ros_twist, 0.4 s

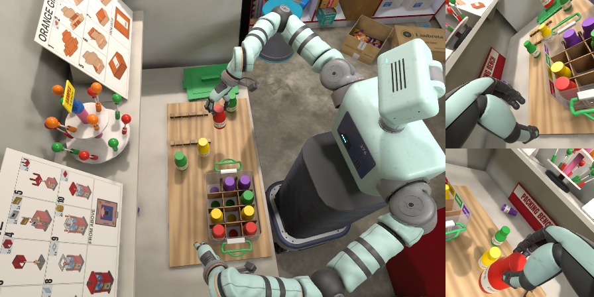R 476 -268 255, -3 14 -99, 99 16 0, 29, tips 13 18 104, 17 59 105, 3 61 105. L 624 197 215, 0 0 -100, -41 91 0, 40, tips 12 -13 105, 18 -65 106, 4 -66 105. Base. Camera 617 286 1109, -12 -42 -90, -97 25 1

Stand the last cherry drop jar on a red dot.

right_twist: {linear: {x: 0.026, y: 0.234, z: 0.001}, angular: {x: -0.01, y: 0.00, z: -0.46}}
right_gripper: {position: 0.014}
right_thumb: {thumb_x: 0.000, thumb_y: 0.000, thumb_z: 0.000}
right_index: {index_x: 0.000, index_y: 0.000, index_z: 0.000}
right_middle: {middle_x: 0.001, middle_y: -0.003, middle_z: -0.001}
left_twist: {linear: {x: 0.000, y: 0.001, z: 0.000}, angular: {x: 0.00, y: 0.00, z: 0.00}}
left_gripper: {position: 0.040}
left_thumb: {thumb_x: 0.000, thumb_y: 0.000, thumb_z: 0.000}
left_index: {index_x: 0.000, index_y: 0.000, index_z: 0.000}
left_middle: {middle_x: 0.000, middle_y: 0.000, middle_z: 0.000}
cmd_vel: {linear: {x: 0.000, y: 0.000}, angular: {z: 0.000}}
